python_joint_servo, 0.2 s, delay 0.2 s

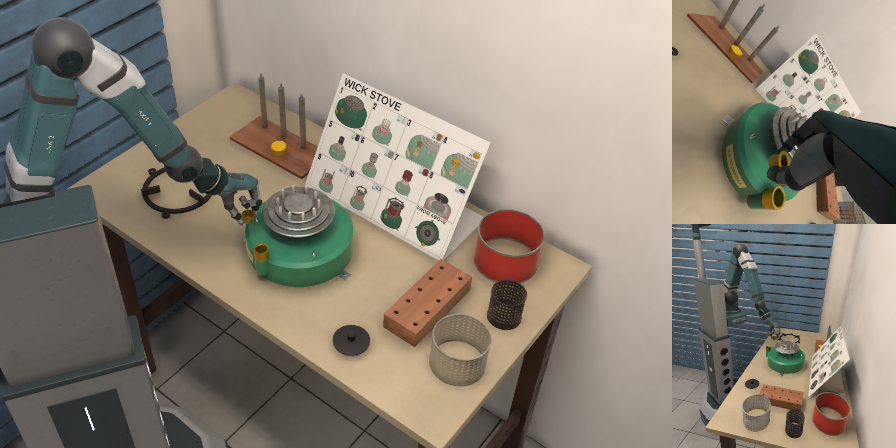R joints 81 16 142 -18 -17, 130 -413 149, -16 -10 -98, 38 -93 4, 8, tips 15 31 124, 15 64 125, 7 44 67. Torso joints 667. Base. Camera -1193 -173 1427, 68 -23 -70, -32 -95 0
arm.servo_j([1.415, 0.276, 2.483, -0.321, -0.289])
arm.gripper.move(0.008)
arm.move_thumb(0.015, 0.031, 0.124)
arm.move_index(0.015, 0.064, 0.125)
arm.move_middle(0.007, 0.044, 0.067)
torso.move(0.667)
base.move(0.000, 0.000, 0.000)

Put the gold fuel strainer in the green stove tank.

arm.servo_j([1.561, 0.357, 2.438, -0.359, -0.304])
arm.gripper.move(0.000)
arm.move_thumb(0.016, 0.036, 0.123)
arm.move_index(0.016, 0.059, 0.124)
